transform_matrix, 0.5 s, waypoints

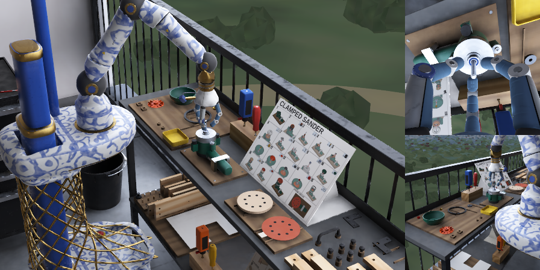R 412 -248 149, -1 0 -100, 73 69 -1, 30, tips 0 -23 146, 20 12 146, -20 12 146. Base. Camera -596 -2048 1298, 42 76 -50, 88 -48 0
matrix: -0.686 0.727 -0.013 0.412 0.728 0.686 -0.003 -0.248 0.006 -0.012 -1.000 0.149; gripper: 0.030; thumb: 0.000 -0.023 0.146; index: 0.020 0.012 0.146; middle: -0.020 0.012 0.146
base: 0.000 0.000 0.000

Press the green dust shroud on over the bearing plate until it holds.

matrix: -0.686 0.727 -0.015 0.412 0.727 0.686 -0.003 -0.248 0.008 -0.012 -1.000 0.184; gripper: 0.031
